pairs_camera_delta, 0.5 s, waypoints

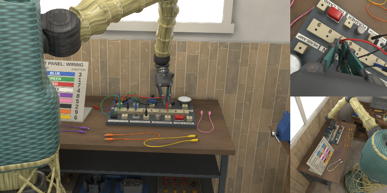R 104 29 1947, 8 99 -13, -98 6 -20, 11. Base. Camera 775, 2 -94 -35

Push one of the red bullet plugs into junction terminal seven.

position x=+2 y=+16 z=+5 rotation rx=+0.4 ry=-0.1 rz=+0.2 grip=-11 | base forward=+0 left=+0 turn_left=+0.0
